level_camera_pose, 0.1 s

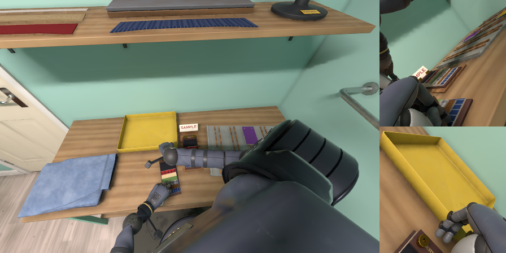R -135 737 367, -2 100 3, -43 -4 90, 28, tips 15 25 124, 24 68 126, 6 68 125, -10 40 66, -22 39 60. L -98 780 193, 28 87 41, -49 50 -71, 0, tips 21 -44 80, 17 -50 125, 6 -44 74, -10 -40 66, -22 -38 60. Base. Head -42 52. Camera 796, 0 79 62, 100 0 0
R466684342498600503457496590028t500500500i500500500m500500500r500500500l500500500 L475695298528587541451550429000t500500500i500500500m500500500r500500500l500500500 B500500500 E500500

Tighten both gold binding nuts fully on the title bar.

R463684341498600503457496590028i501500500m501499500 L475696298528587541451550429000i499495501r500501501
